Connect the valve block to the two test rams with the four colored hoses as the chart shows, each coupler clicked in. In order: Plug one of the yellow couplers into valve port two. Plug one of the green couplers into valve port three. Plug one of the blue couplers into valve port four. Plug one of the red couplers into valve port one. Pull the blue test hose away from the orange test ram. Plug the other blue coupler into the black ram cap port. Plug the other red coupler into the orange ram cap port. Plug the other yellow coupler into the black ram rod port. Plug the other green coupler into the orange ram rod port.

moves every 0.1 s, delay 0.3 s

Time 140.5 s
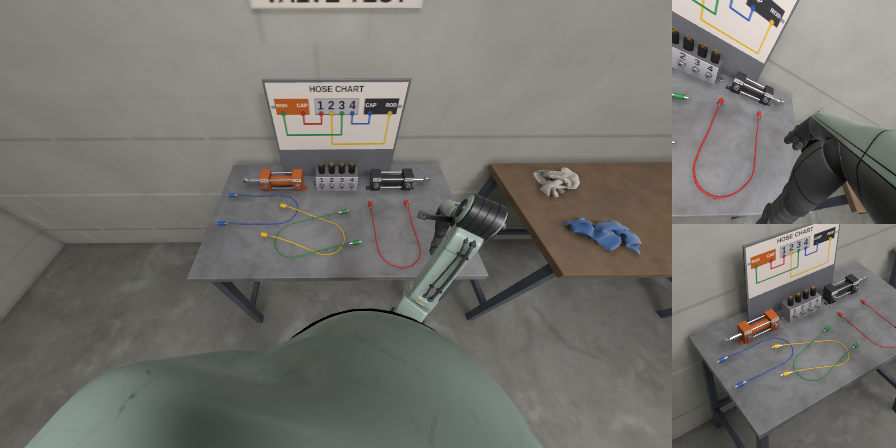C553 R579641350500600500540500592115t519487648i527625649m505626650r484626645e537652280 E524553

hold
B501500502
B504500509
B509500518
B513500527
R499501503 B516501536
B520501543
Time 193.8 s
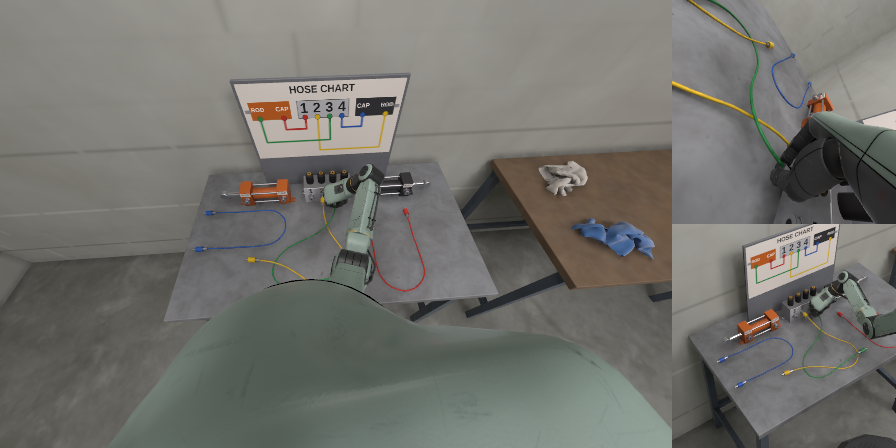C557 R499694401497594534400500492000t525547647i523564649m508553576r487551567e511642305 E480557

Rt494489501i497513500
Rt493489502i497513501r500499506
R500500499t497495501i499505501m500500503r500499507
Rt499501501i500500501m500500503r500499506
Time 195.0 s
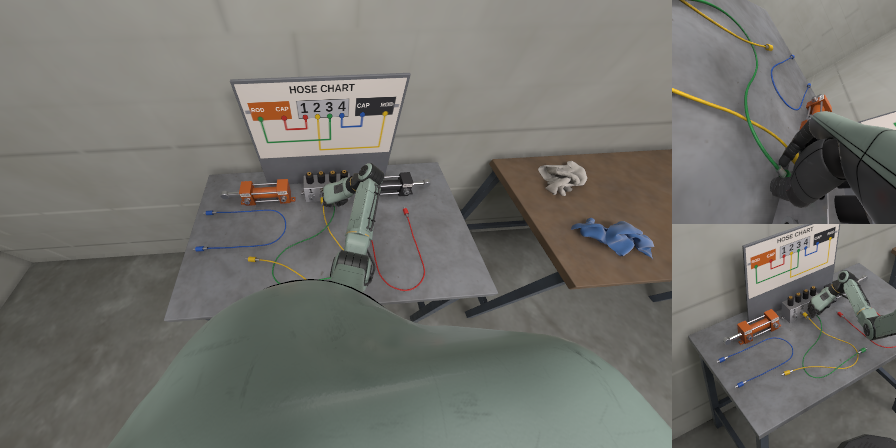C557 R499693401497594534400500492007t519538649i521576650m508553589r487548580e511642305 E480557

Rt500500499i501495500
Rt500508497i501492497m500500499r500500499
Rt501516494i502485494m500500496r500500496
Rt502523492i504481492
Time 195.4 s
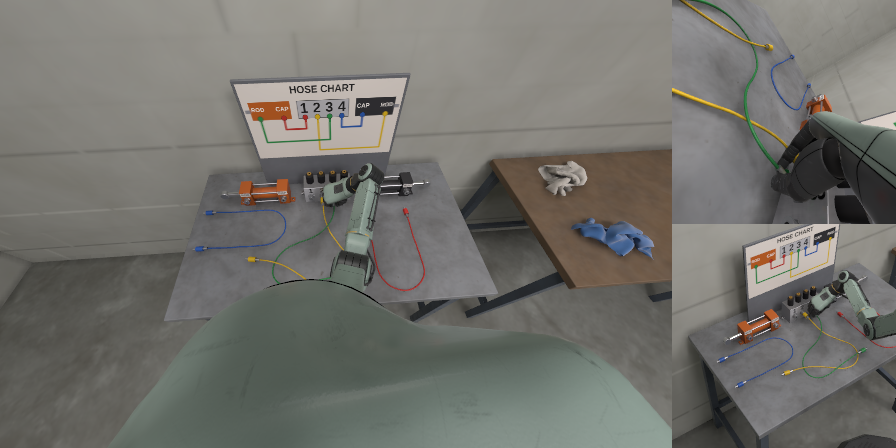C557 R499693401497594534400500492000t520542649i521571651m508552590r487548580e511642305 E480557

Rt502523492i504480492m500500496r500500496
R500499502t502524490i504477490m500500496r500500497
R499499504t502526489i503474488m500500496r500500497
R499499506t501527488i503473487m500500496r500500497
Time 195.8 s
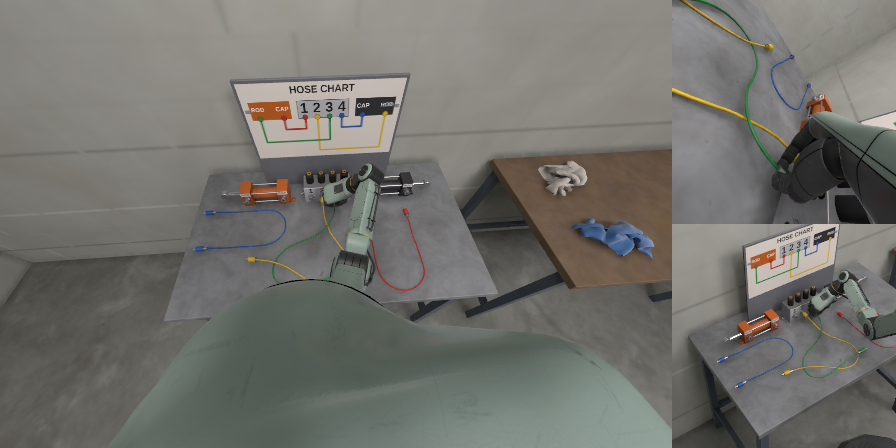C557 R499693401497594534400500492000t521545648i523568650m508553586r487548576e510642305 E480557

R500499508t501526489m500500496r500501497
R501499509m500500496r500501497
R501499510
R500499511m500501497r500501497
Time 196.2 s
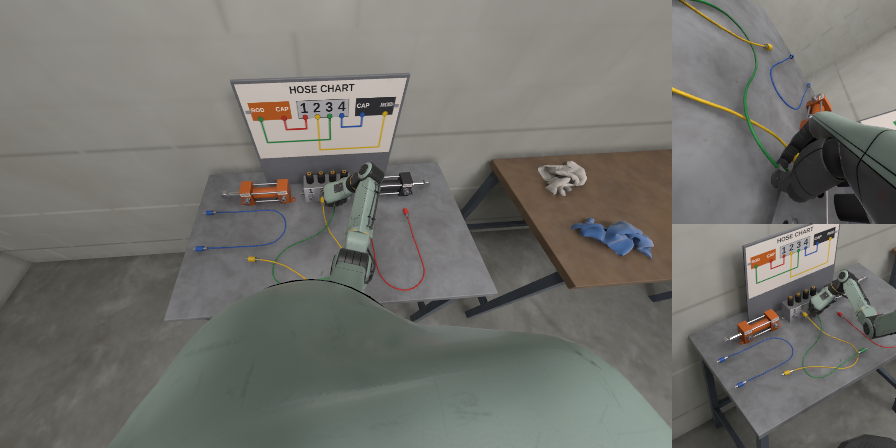C557 R499693402497594534400500492000t523546648i524568650m508553581r487549572e511641307 E480557

R500498511
hold
Rt499527488r500502499
hold
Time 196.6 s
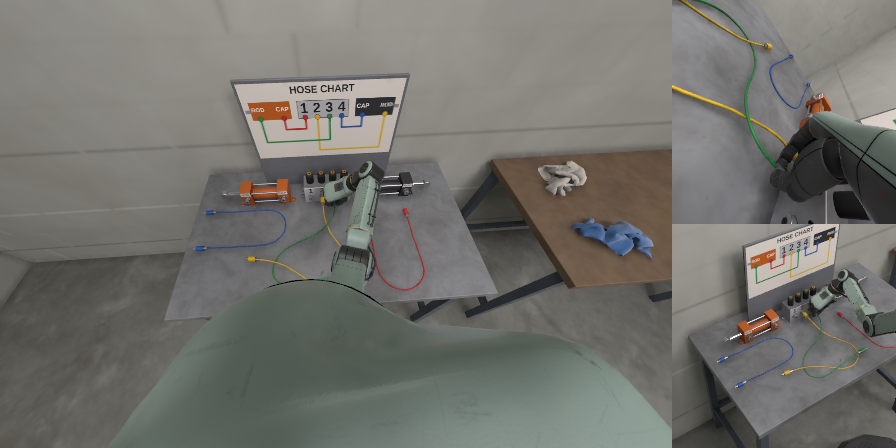C557 R499693404497594533400500492000t524545648i525568650m508553577r487550569e511640309 E480557

R500499507
hold
R500499504
R499499500
R498499498
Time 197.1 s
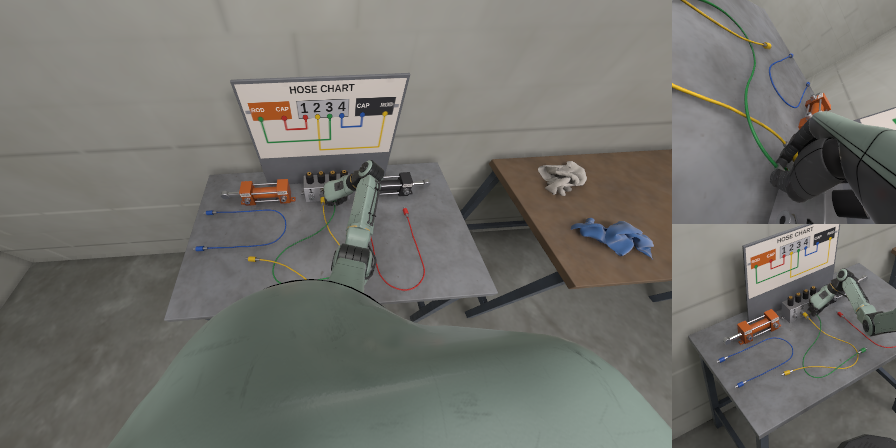C557 R499693404497594533400500492000t524546648i525568650m508554576r487552567e511639309 E480557

R498499497
hold
R499499498
hold
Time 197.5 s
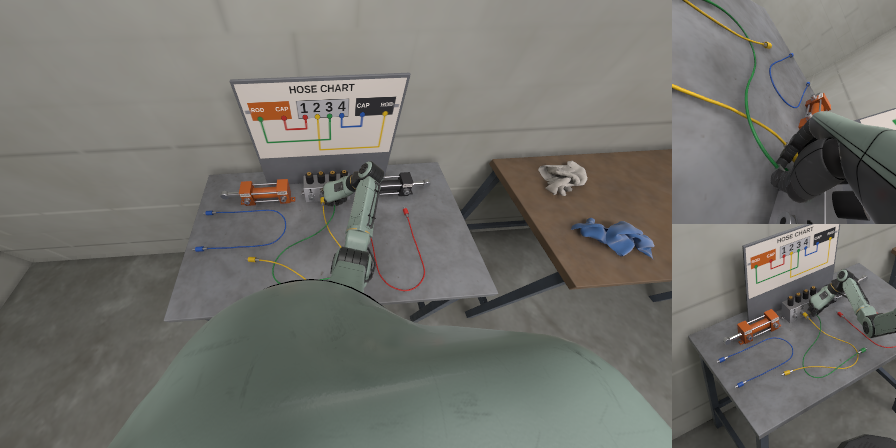C557 R499693402497594534400500492000t523546648i524568650m508554576r487552567e511641307 E480557

hold
R500499499
hold
Rt502527489
hold
Rt501517494i501483493
R499500499t500503499i500497499
Rt500499500i500501500
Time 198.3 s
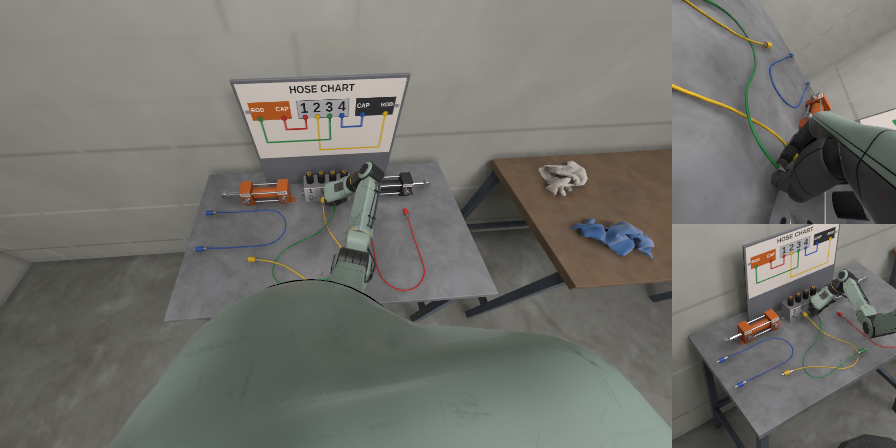C557 R499693402497594534400500492000t522545648i524568650m508554576r487552567e511641306 E480557

hold
Ri501500500
Rt500500499i500501500
Rt500497500i500504500
Rt498490500i498509500m500499505r500498505
Rt498485500i497512500m500500507r500499506
Rt498489500i497508500m500500507r500499506
Rt499495500i498504500m500500507r500499506
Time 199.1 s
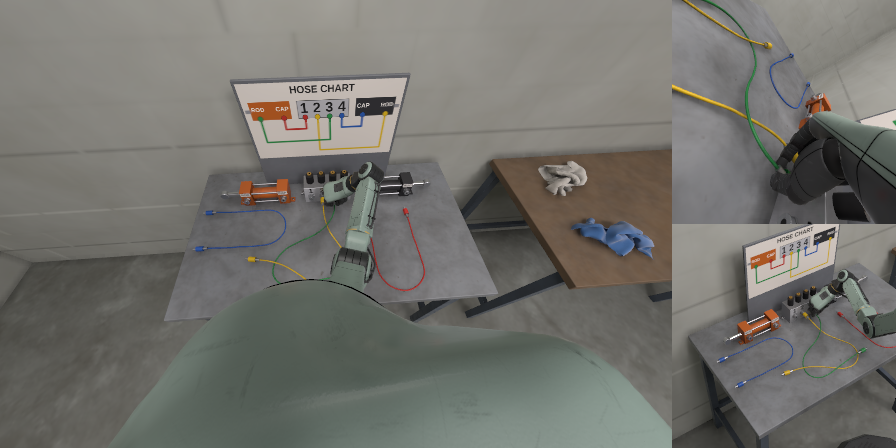C557 R499693402497594534400500492001t522542648i524571650m508554576r487552567e511641307 E480557

Rm500500503r500498505
Ri499500500m500500503r500498505
Rm500500503
hold
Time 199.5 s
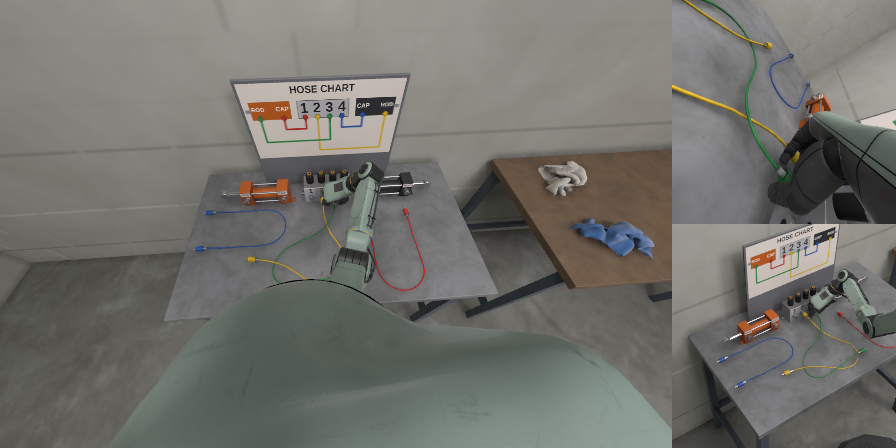C557 R499693402497594534400500492020t520529648i521582650m508553584r487550575e511641307 E480557

hold
R500497498m500500501
R500490495
R496482489m500500501
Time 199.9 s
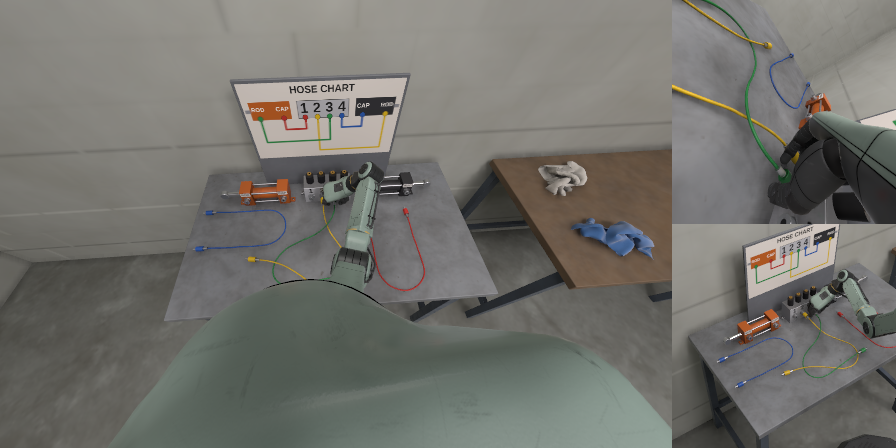C557 R499693402497594534400500492019t520529648i520583650m508553588r487548579e511641307 E480557

R485476482500501500500
R472476477499503502500
R458484474497507504500
R447493475496511507500
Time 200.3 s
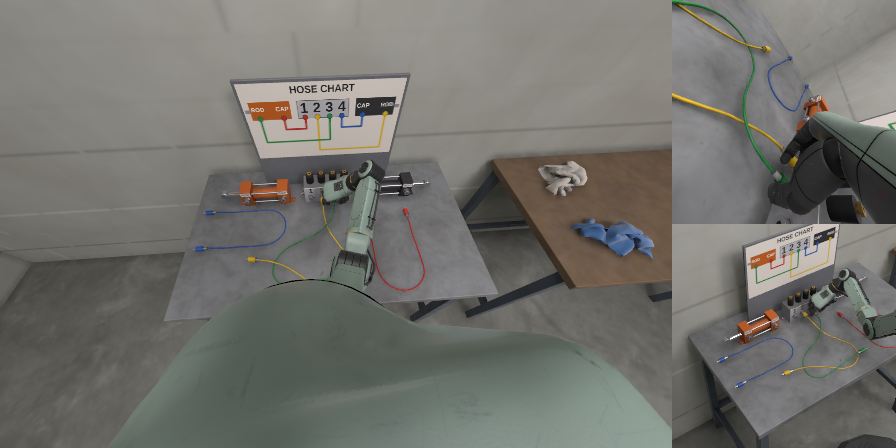C557 R498688400497594534400500492019t520529648i520583650m508553589r487548579e510643304 E480557

R443499476496516510500
R444501476496520511500
R444501476496522512500
R443501476497523512500
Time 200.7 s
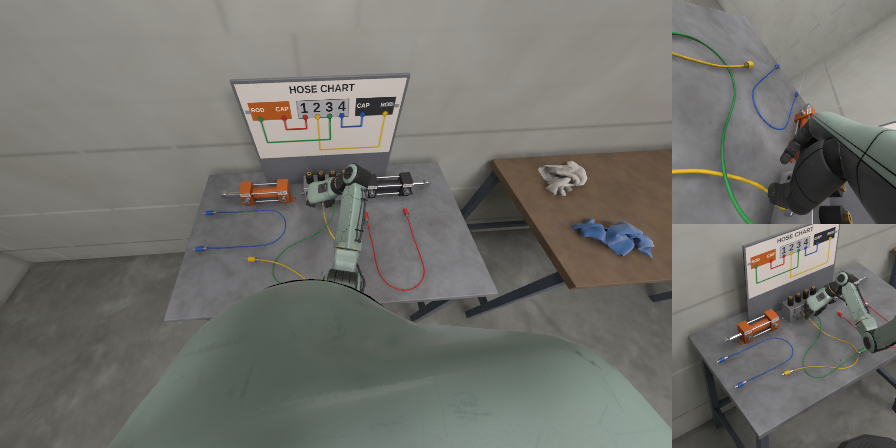C557 R481681389496595532400494503019t520529648i520583650m508553589r487548579e503651293 E480557

R443501476498523512500
R445501476498523511500
R450501478498521510500
R454501480497519510500
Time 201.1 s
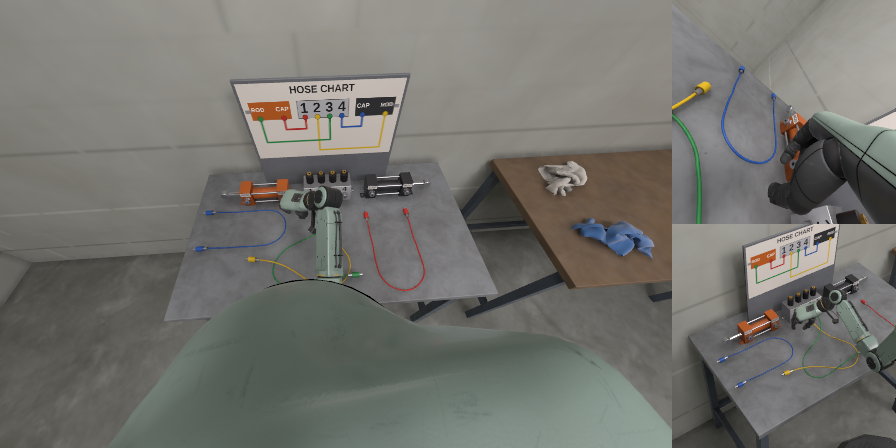C557 R453681377490595528411478540019t520529648i520583650m508553589r487548579e494660270 E480557

R457501482495517510500
R458501484494516509500
R459501485492516508500
R460501484490515508500
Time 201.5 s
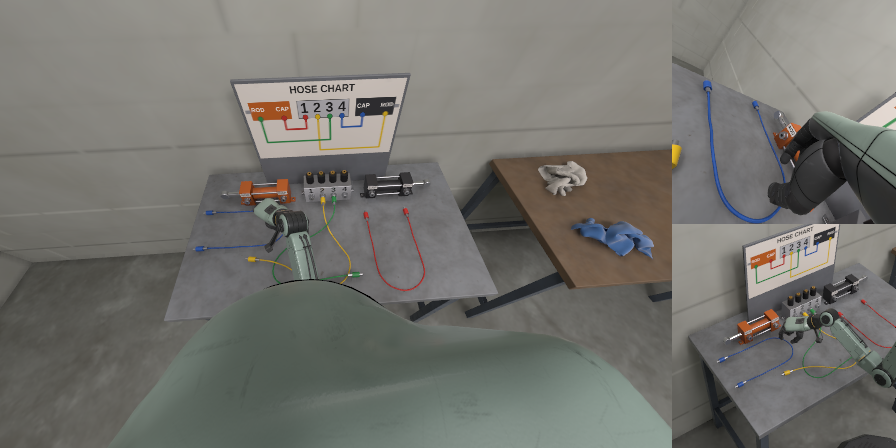C557 R433682369485595528430470564019t520529648i520583650m508553589r487548579e492662259 E480557

R461500484489515508500
R460500484487516508500
R457501484486517508500
R455500484485517508500
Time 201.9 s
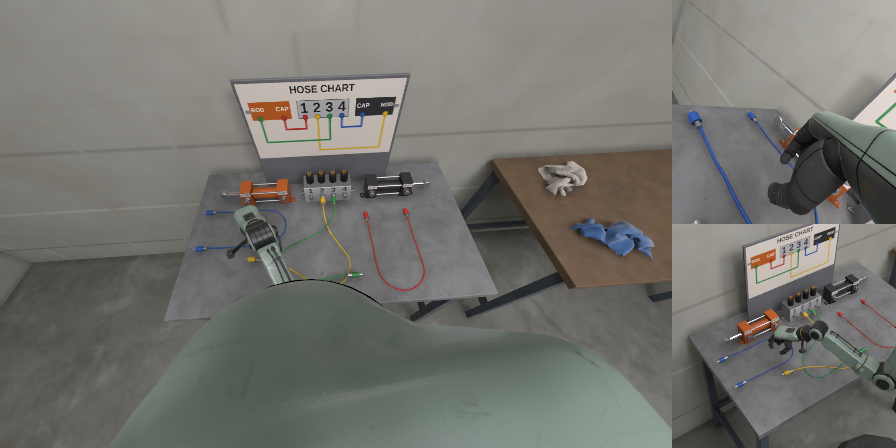C557 R413682361479596519455473585019t520529648i520583650m508553589r487548579e487662259 E480557

R451501481486516506500
R447502480488514505500
R450504482492510503500
R458507486495506501500
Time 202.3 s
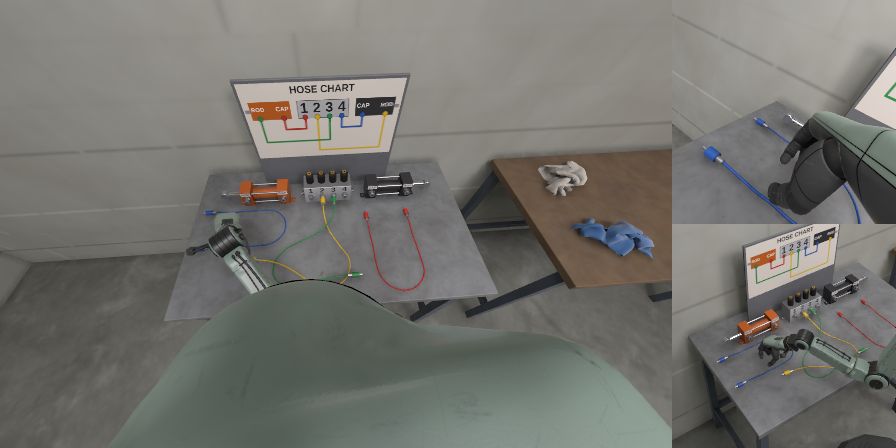C557 R395682354471596506478487597019t520529648i520583650m508553589r487548579e479660263 E480557

R473510494498503501500
R488512502
R498508504
R501503502
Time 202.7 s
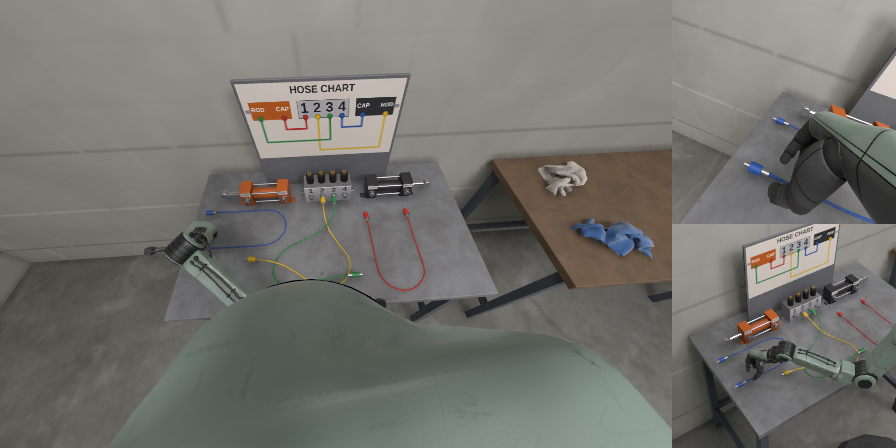C557 R374685346468595499495500600019t520529648i520583650m508553589r487548579e465655268 E480557

hold
hold
R497504504500499500500
R494509508500498500500
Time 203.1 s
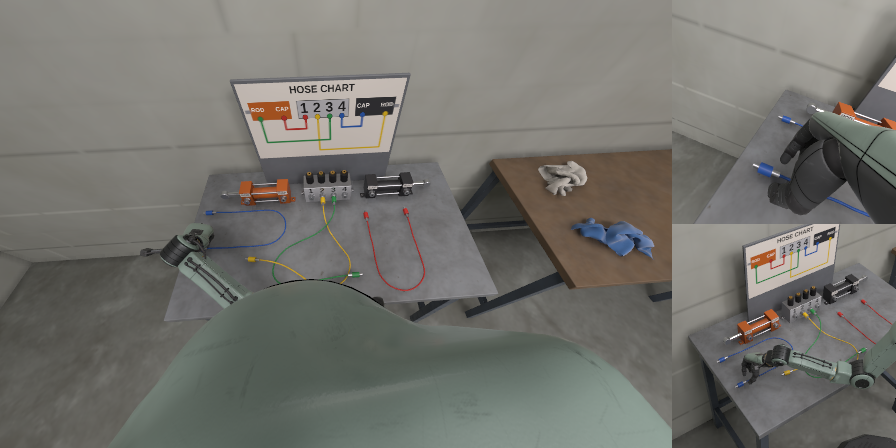C557 R370688346467594499495500600019t520529648i520583650m508553589r487548579e463655268 E480557

R490515511500497500500
R488519512500496500500
R489519508500497501500
R492518503
